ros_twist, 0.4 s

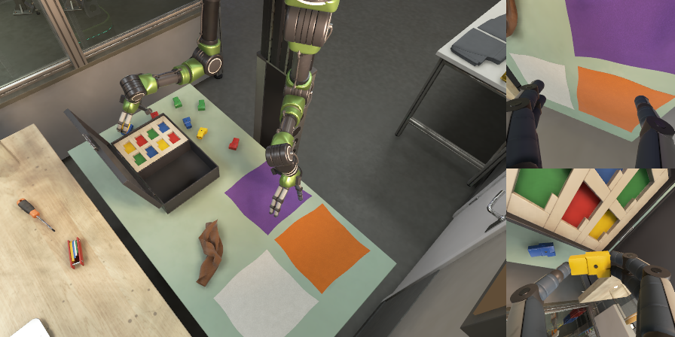R 536 -285 996, 50 -7 -86, 65 69 32, 52, tips 0 -35 145, 12 34 146, -12 34 146. L 282 427 980, 33 34 -88, -94 6 -33, 126, tips 0 75 145, 12 -74 147, -12 -74 147. Base. Camera 790 743 2084, -39 -39 -83, -74 67 3

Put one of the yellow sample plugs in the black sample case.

right_twist: {linear: {x: 0.017, y: 0.040, z: -0.002}, angular: {x: -0.19, y: 0.35, z: 0.60}}
right_gripper: {position: 0.037}
right_thumb: {thumb_x: 0.000, thumb_y: 0.000, thumb_z: 0.000}
right_index: {index_x: 0.000, index_y: 0.000, index_z: 0.000}
right_middle: {middle_x: 0.000, middle_y: 0.000, middle_z: 0.000}
left_twist: {linear: {x: 0.000, y: 0.000, z: 0.000}, angular: {x: 0.00, y: 0.00, z: 0.00}}
left_gripper: {position: 0.126}
left_thumb: {thumb_x: 0.000, thumb_y: 0.000, thumb_z: 0.000}
left_index: {index_x: 0.000, index_y: 0.000, index_z: 0.000}
left_middle: {middle_x: 0.000, middle_y: 0.000, middle_z: 0.000}
cmd_vel: {linear: {x: 0.000, y: 0.000}, angular: {z: 0.000}}
